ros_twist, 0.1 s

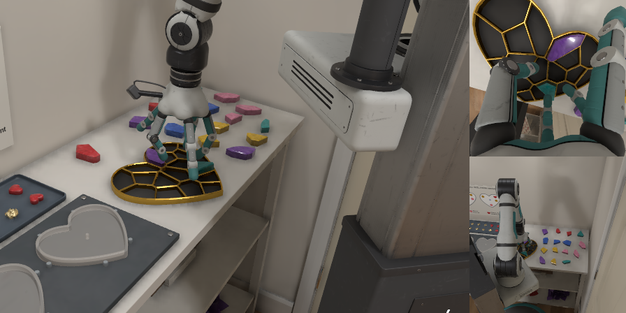R 286 347 56, 0 0 -100, 36 -93 0, 58, tips 0 -37 147, 108 -35 134, 22 30 147, -22 30 147, -109 -35 132. Base. Camera -563 519 535, 83 -29 -48, -26 -96 12

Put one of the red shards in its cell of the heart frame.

twist: {linear: {x: 0.073, y: 0.283, z: 0.001}, angular: {x: 0.00, y: 0.00, z: 1.58}}
gripper: {position: 0.059}
thumb: {thumb_x: 0.000, thumb_y: 0.000, thumb_z: 0.000}
index: {index_x: 0.000, index_y: 0.000, index_z: 0.000}
middle: {middle_x: 0.000, middle_y: 0.000, middle_z: 0.000}
ring: {ring_x: 0.000, ring_y: 0.000, ring_z: 0.000}
little: {little_x: 0.000, little_y: 0.000, little_z: 0.000}
cmd_vel: {linear: {x: 0.000, y: 0.000}, angular: {z: 0.00}}
